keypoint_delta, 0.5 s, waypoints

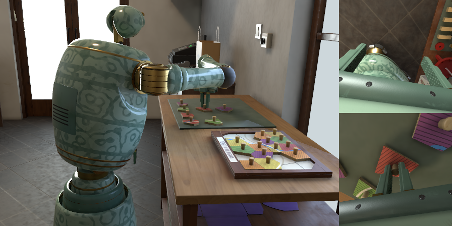R 186 406 1556, 0 100 0, 89 0 -45, 14. L -242 752 1620, 0 100 -1, 100 0 -8, 110. Base. Camera 1243, 0 28 96, 100 -2 0

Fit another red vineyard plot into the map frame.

R503463489513499494487499506 L500500500
